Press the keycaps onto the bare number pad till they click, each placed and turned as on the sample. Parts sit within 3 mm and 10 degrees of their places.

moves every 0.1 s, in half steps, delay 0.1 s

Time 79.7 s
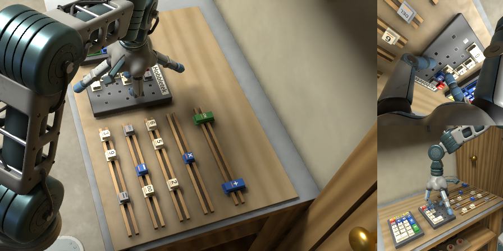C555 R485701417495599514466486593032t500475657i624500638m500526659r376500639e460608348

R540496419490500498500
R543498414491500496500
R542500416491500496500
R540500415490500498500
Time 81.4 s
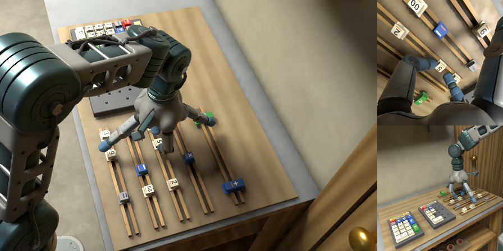C555 R503706381500600500466500594023t500480657i624500638m500521658r376500639e461606333

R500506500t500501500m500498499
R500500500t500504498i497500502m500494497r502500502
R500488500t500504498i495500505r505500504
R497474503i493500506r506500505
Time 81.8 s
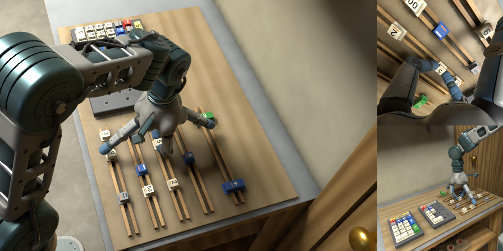C555 R503707381500600500466500594016t500483657i623500639m500518657r377500639e462606334

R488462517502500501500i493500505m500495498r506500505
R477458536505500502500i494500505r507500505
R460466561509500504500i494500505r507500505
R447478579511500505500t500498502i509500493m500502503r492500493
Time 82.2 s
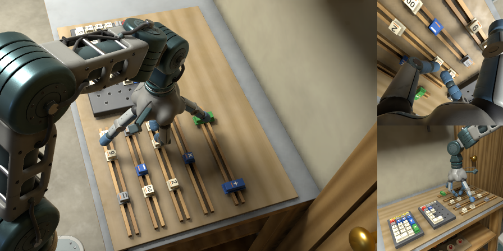C555 R501700385500600502466498594008t500486656i615500645m500513655r384500645e460605332

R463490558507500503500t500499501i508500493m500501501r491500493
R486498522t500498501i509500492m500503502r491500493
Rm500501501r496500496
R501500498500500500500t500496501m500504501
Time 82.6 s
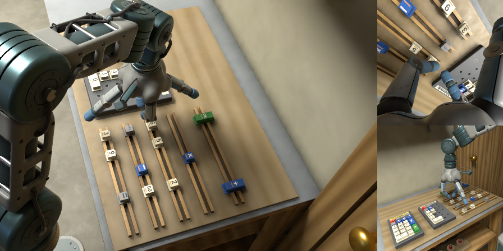C555 R493698396498600507466493594010t500485657i622500640m500514656r378500640e458605336

R504502495t500491501m500509501
R508506486498500499500t500492500m500509500
R516510474496500498500
R522514466495500498500
